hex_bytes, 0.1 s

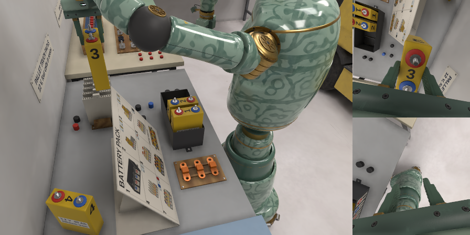R 143 558 1166, -1 100 0, 59 0 81, 51. L -250 334 707, 0 100 0, -95 0 -31, 46. Base. Camera 772, 1 68 74, 100 -1 0

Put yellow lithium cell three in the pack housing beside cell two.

80080080080080080089E7A96AA81280880DA09AD7800800800
